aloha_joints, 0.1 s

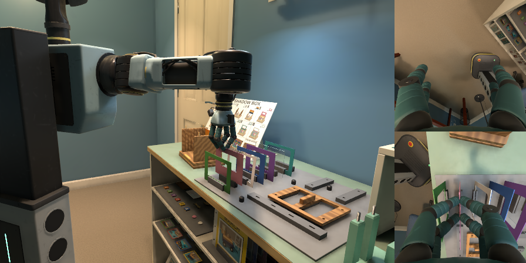R joints 78 102 -84 123 89 -83 60, 335 -425 955, 0 0 -100, 79 -62 0, 0, tips 19 -7 130, 19 5 131, -19 6 130, -19 -7 130. L joints -3 103 21 106 108 -104 111, 385 421 1133, 0 0 -100, 0 -100 0, 112, tips 19 66 131, 19 -66 131, -19 -66 131, -19 66 131. Torso joints 714. Base. Camera -534 -638 1203, 92 33 -21, 34 -94 2
[-0.047, 1.800, 0.372, 1.849, 1.889, -1.809, 1.935, 1.00, 0.019, 0.066, 0.131, 0.019, -0.066, 0.131, -0.019, -0.066, 0.131, -0.019, 0.066, 0.131, 1.355, 1.779, -1.466, 2.153, 1.550, -1.456, 1.043, 0.00, 0.019, -0.007, 0.130, 0.019, 0.005, 0.131, -0.019, 0.006, 0.130, -0.019, -0.007, 0.130, 0.714, 0.000, 0.000, 0.000]

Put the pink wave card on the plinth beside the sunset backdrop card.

[-0.048, 1.803, 0.373, 1.846, 1.891, -1.809, 1.934, 1.00, 0.019, 0.066, 0.131, 0.019, -0.066, 0.131, -0.019, -0.066, 0.131, -0.019, 0.066, 0.131, 1.381, 1.731, -1.329, 2.145, 1.619, -1.604, 1.092, 0.00, 0.019, 0.000, 0.127, 0.019, -0.006, 0.125, -0.019, -0.005, 0.125, -0.019, 0.004, 0.124, 0.713, 0.000, 0.000, 0.000]
